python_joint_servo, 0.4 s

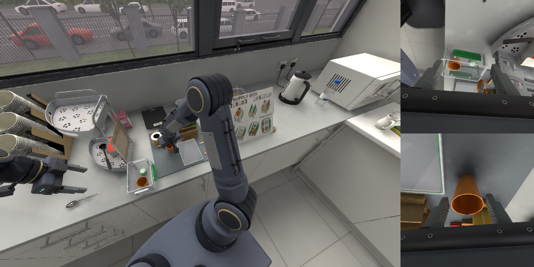R joints -19 38 -17 107 -33 22 34, 523 -172 59, 33 -1 -94, 2 100 -1, 62. L joints -4 23 -11 92 9 70 -106, 464 203 195, -5 -42 -91, 99 -12 0, 80. Torso joints 585. Base. Head -35 49. Camera 37 -45 696, 54 -38 -75, -58 -81 0
right.servo_j([-0.334, 0.660, -0.294, 1.860, -0.576, 0.387, 0.598])
right.gripper.move(0.062)
left.servo_j([-0.063, 0.399, -0.189, 1.598, 0.159, 1.214, -1.856])
left.gripper.move(0.080)
torso.move(0.585)
base.move(0.000, 0.000, 0.000)
head.move(-0.619, 0.850)

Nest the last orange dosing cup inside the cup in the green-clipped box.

right.servo_j([-0.335, 0.660, -0.296, 1.862, -0.577, 0.384, 0.599])
right.gripper.move(0.046)
left.servo_j([-0.063, 0.400, -0.189, 1.597, 0.159, 1.215, -1.857])
